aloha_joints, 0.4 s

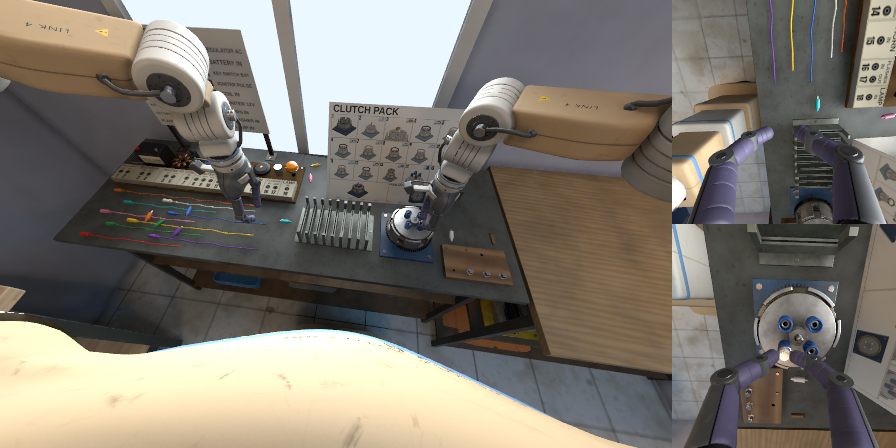R joints 93 14 -108 75 -73 6 152, 444 -177 926, 0 0 -100, 100 -1 0, 11, tips 0 -13 146, 0 14 146. L joints 109 33 -115 110 -71 10 -15, 373 249 992, 0 0 -100, 100 0 0, 23, tips 0 20 146, 0 -20 147. Torso joints 570. Base. Head 8 57. Camera 88 10 1426, 53 8 -84, 14 -99 0
[1.910, 0.577, -2.005, 1.920, -1.241, 0.173, -0.256, 0.19, 0.000, 0.020, 0.146, 0.000, -0.020, 0.147, 1.618, 0.249, -1.888, 1.314, -1.276, 0.112, 2.654, 0.09, 0.000, -0.013, 0.146, 0.000, 0.014, 0.146, 0.570, 0.000, 0.000, 0.000, 0.141, 1.001]

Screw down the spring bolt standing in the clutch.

[1.907, 0.577, -2.006, 1.918, -1.239, 0.171, -0.257, 0.19, 0.000, 0.020, 0.146, 0.000, -0.020, 0.147, 1.657, 0.235, -1.961, 1.326, -1.222, 0.162, 2.380, 0.09, 0.000, -0.014, 0.145, 0.000, 0.014, 0.146, 0.571, 0.000, 0.000, 0.000, 0.142, 1.001]
